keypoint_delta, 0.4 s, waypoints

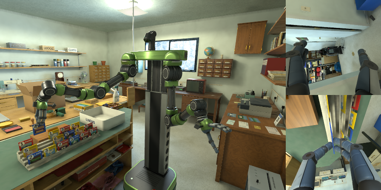R -651 383 879, -8 96 -28, 83 -9 -56, 0, tips 0 -9 145, 12 6 146, -12 7 146. L 408 391 698, 33 31 -89, -11 95 29, 126, tips 0 75 145, 12 -74 147, -12 -74 147. Base. Camera 587, 0 22 98, 100 -1 0

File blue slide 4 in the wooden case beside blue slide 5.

R500482500500500500500500500t500508496i500492497m500494497 L500500500500500500500500500 B500500500
